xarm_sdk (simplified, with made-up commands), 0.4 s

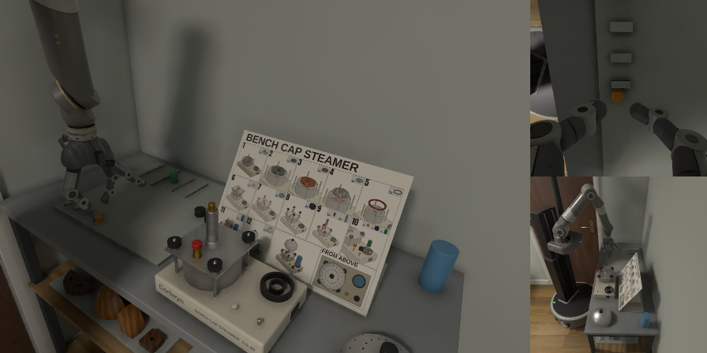R 328 323 876, -1 0 -100, 92 40 -1, 27, tips 0 -26 176, 30 124 157, 0 24 178, -30 123 159. Base. Camera 282 -511 1342, 51 73 -45, 84 -54 7
arm.set_servo_cartesian([328.5, 322.5, 875.5, -179.6, -0.3, 113.6])
arm.set_gripper_position(151)
arm.move_thumb(0.0, -26.4, 175.9)
arm.move_index(30.3, 124.5, 157.0)
arm.move_middle(0.0, 24.0, 178.2)
arm.move_ring(-30.3, 123.0, 158.6)
base.move(0.0, 0.0, 0.0)

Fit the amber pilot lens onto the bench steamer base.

arm.set_servo_cartesian([329.9, 322.7, 874.1, -180.0, -0.3, 113.6])
arm.set_gripper_position(152)
arm.move_thumb(0.0, -26.7, 176.2)
arm.move_index(30.3, 125.2, 157.2)
arm.move_middle(0.0, 24.3, 178.3)
arm.move_ring(-30.3, 125.8, 155.8)
